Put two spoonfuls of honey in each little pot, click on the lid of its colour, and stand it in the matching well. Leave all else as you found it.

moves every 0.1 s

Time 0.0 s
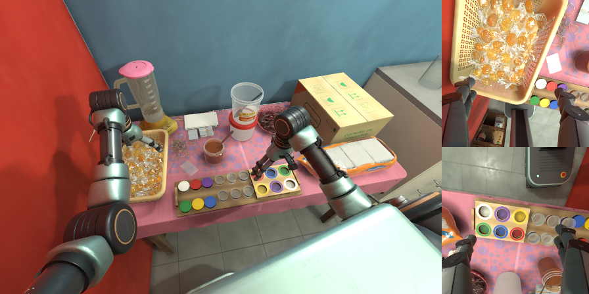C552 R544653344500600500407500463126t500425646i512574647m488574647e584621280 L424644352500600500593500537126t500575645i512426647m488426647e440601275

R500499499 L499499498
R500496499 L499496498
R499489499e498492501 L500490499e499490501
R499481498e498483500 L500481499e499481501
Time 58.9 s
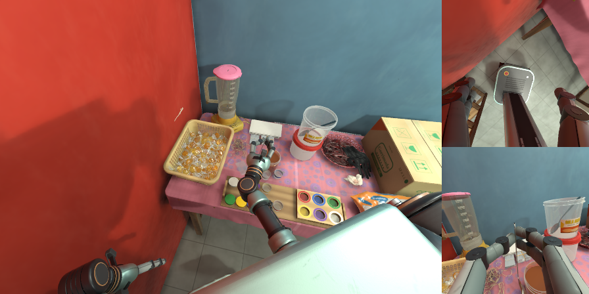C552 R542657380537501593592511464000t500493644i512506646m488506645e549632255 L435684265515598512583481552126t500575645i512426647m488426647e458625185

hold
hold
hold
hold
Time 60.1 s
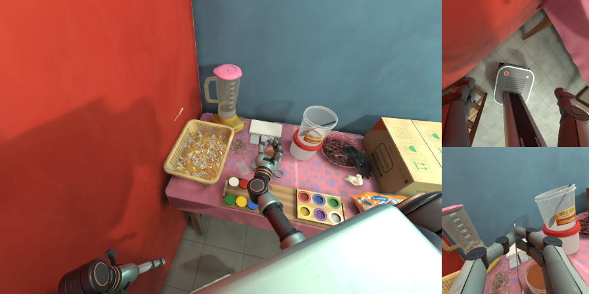C552 R552658377536504593586538465000t500493644i512506646m488506646e556632252 L435684265515598512583481552126t500575645i512426647m488426647e459625185

R546520486511500538500
R543526487511500538500
R537530489510501537500
R529532491510501535500
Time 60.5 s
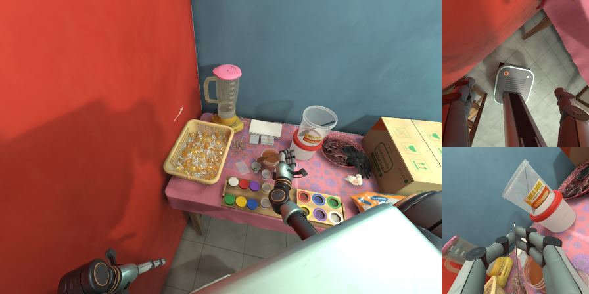C552 R569669372533508594553581475000t500493644i512506646m488506646e571629250 L435684265515598512583481552126t500575645i512426647m488426647e458625185

R521533493509500532500
R519534494509500532500
R514534495509500532500
R508533497508500531500
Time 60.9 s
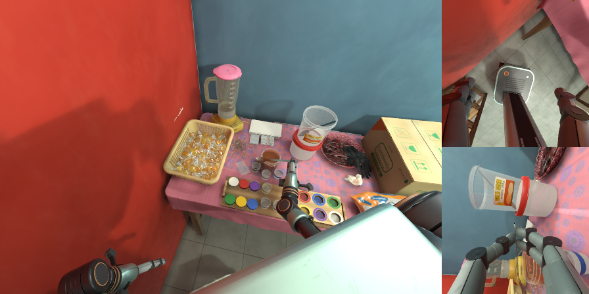C552 R576684370528509595512598487000t500493644i512506646m488506646e574629253 L435684265515598512583481552126t500575645i512426647m488426647e458625185

R504533498508500530500
R502523499506501523500
R500507499503501512500
R512497506
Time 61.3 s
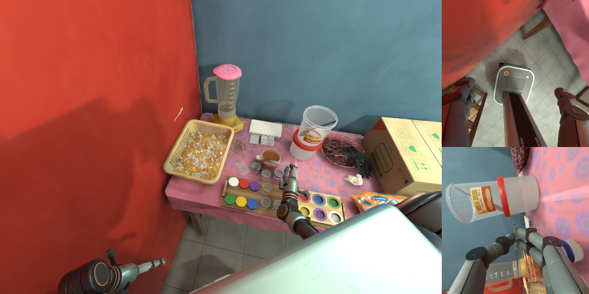C552 R577692370526510596486599494000t500493644i512506646m488506646e571630258 L435684265515598512583481552126t500575645i512426647m488426647e458625185

R532497516
R537489521497500492500
R526477516494500479500
R511473508493500475500
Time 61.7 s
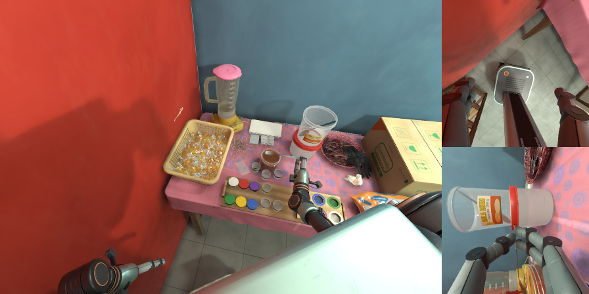C552 R589686377528510595504599488000t500493644i512506646m488506646e577627262 L434684265515598512583481552126t500575645i512426647m488426647e458625184

R503482502496500485500
hold
hold
R500500499500500500500
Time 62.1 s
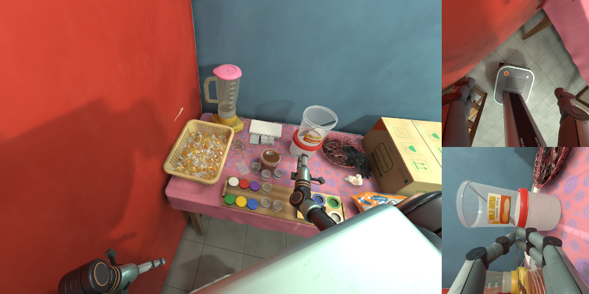C552 R589683378529510595512598486000t500493644i512506646m488506646e580626261 L435684265515598512583481552126t500575645i512426647m488426647e458625185

hold
R500499499
R500499499
hold
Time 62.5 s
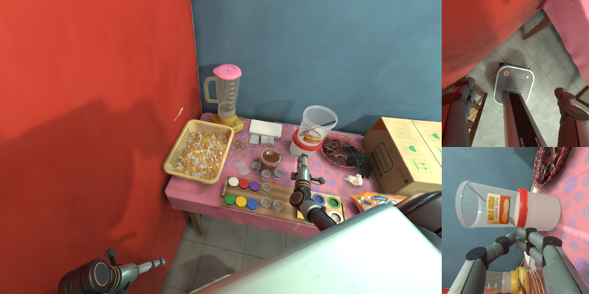C552 R590683378529510595512598486000t500493644i512506646m488506646e580626261 L435684265515598512583481552126t500575645i512426647m488426647e458625185

hold
hold
hold
R492491501496500486500
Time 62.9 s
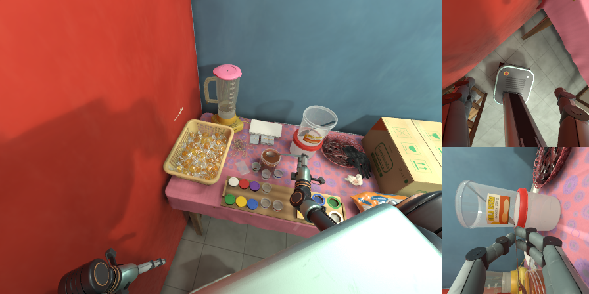C552 R589683378529510595514598485000t500493644i512506646m488506646e580626261 L435684265515598512583481552126t500575645i512426647m488426647e458625185

R484486504493500472500
R480492505492500469500
R481501504493500474500
R486507503495500483500
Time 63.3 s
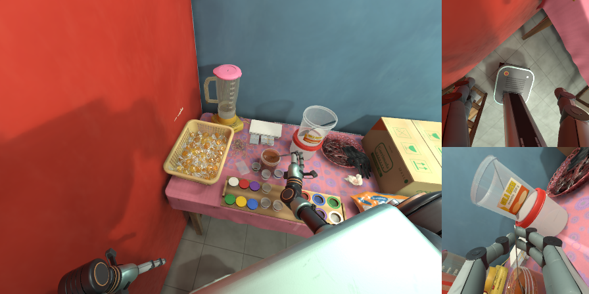C552 R583681380532508594548584476000t500493644i512506646m488506645e575628262 L435684265515598512583481552126t500575645i512426647m488426647e458625185

R492509502497500491500
R497508500500500500500
R502506498502500508500
R511504496506500520500
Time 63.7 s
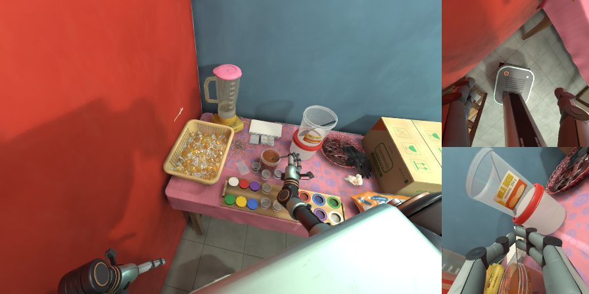C552 R581685380532509594547585476000t500493644i512506646m488506646e572629264 L435684265515598512583481552126t500575645i512426647m488426647e458625185

R519504493509500530500
R518506493510500533500
R512509494509500531500
R505508494506500524500
